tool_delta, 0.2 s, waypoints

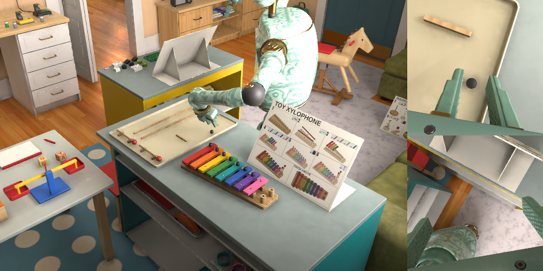R 133 745 2418, -41 91 5, 10 -1 99, 110. L 41 1064 1729, 31 87 39, 78 0 -63, 29. Base. Camera 1127, 0 55 84, 100 0 0

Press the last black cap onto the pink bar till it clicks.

R500501500501500499500 L498501502501500500499 B500500500
